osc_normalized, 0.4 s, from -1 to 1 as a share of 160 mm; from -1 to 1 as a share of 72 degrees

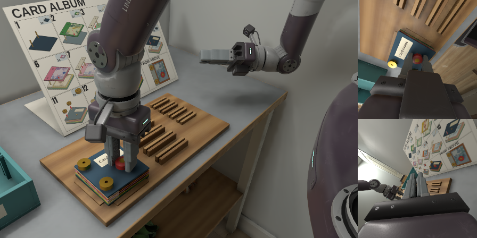R 463 -198 149, 82 57 0, 41 -59 -70, 8. L 456 154 62, 0 1 -100, -99 -13 0, 26. Base. Camera 190 455 450, 37 -72 -59, -87 -50 7

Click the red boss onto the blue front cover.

[0.000, 0.000, 0.000, 0.000, 0.000, 0.000, 0.81, -0.005, -0.001, -0.031, 0.000, 0.000, 0.000, 1.00, 0.000, 0.000, 0.000]
